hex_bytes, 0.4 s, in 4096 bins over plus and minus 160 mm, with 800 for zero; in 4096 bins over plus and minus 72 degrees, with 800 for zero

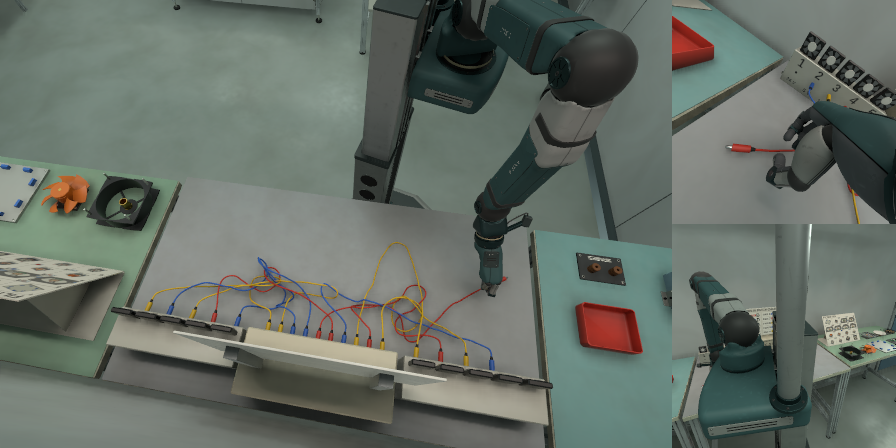R 391 900 280, 21 98 3, -13 5 -99, 14, tips 17 26 106, 17 67 108, 6 43 74. Base. Camera 943, -1 90 44, 100 1 0

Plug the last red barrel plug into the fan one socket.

8D47268987E07876D8DA3800800800800800800800800800800800800
